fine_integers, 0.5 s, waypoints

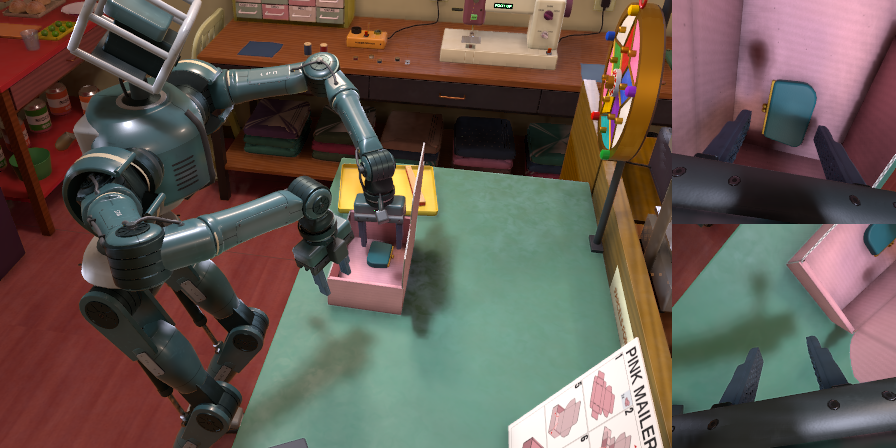R 476 -214 1022, 18 14 -97, 50 84 21, 50. L 533 58 908, 7 1 -100, -100 2 -7, 71. Base. Camera 658 -1124 1848, -15 78 -60, 98 19 -1
47556,-21361,102188,8074,28784,2794,5018,53318,5763,90779,-21540,22047,-683,7146,0,0,0

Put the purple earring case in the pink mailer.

47516,-21401,102134,7969,28740,2738,5018,51992,12636,97779,-19873,23717,-390,7146,-25,-20,-1
